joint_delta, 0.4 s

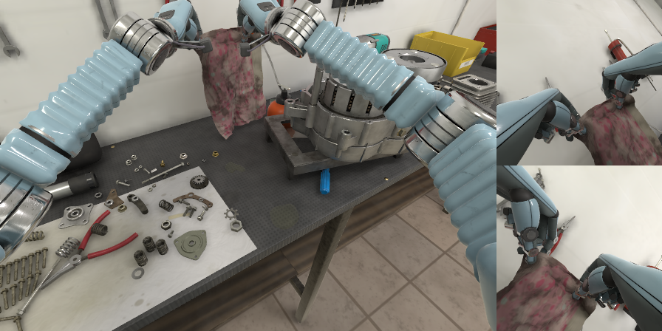R joints 67 56 -38 79 26 -39 44, 792 -240 1179, 56 0 -83, 83 7 56, 0, tips 17 83 125, 18 94 128, 6 70 80, -10 65 58, -22 62 51. L joints 80 18 -38 63 20 -38 50, 778 -125 1178, 43 -40 -81, -81 21 -54, 0, tips 17 -82 126, 17 -96 128, 6 -64 78, -11 -81 118, -21 -61 53. Torso joints 391. Head -19 41. Camera 126 -27 1356, 71 -24 -66, -32 -95 0

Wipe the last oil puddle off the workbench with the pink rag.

R462501494529478470509500t501518491i505476490m501499497r500500500l501500500 L480503470489588507476500t502479491i505523490m501502493r502513491l500500500
